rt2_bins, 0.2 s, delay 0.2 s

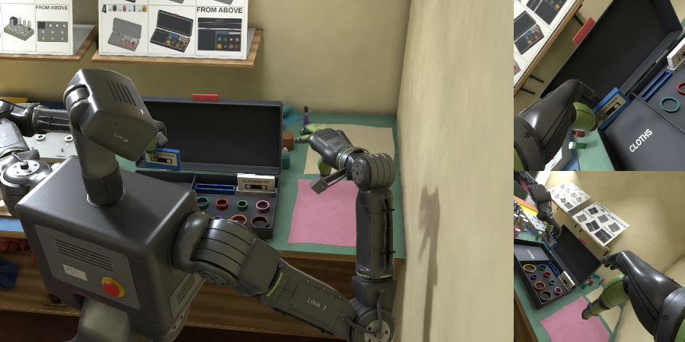R 392 -245 1110, 34 43 -84, 51 66 55, 96, tips 15 -12 123, 21 106 124, 4 106 125, -13 107 122, -28 104 102. L 445 206 963, 14 8 -99, -99 -3 -15, 7, tips 15 -36 125, 20 -59 126, 4 -56 125, -12 -54 122, -27 -54 110. Base. Camera -602 -618 1953, 69 35 -63, 43 -90 -4

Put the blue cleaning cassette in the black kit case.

0 128 128 128 128 128 128 0 128 128 128 128 128 128 128 128 128 128 128 128 128 128 128 139 102 121 128 126 132 255 127 128 128 128 128 128 128 128 129 128 128 128 128 128 128 128 128 128
